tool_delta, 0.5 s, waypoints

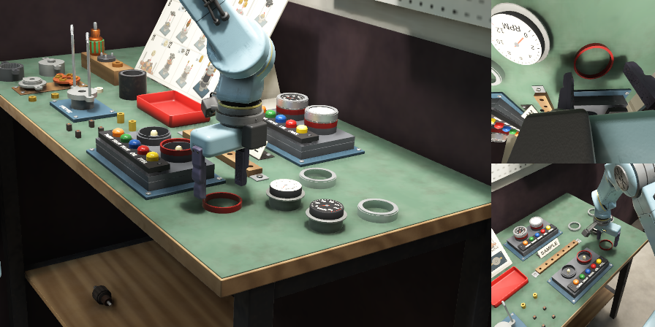R 2 459 1130, 0 100 0, -74 0 -68, 68. Camera 496, 1 36 93, 100 -3 0

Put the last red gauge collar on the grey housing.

R501500520500500500500
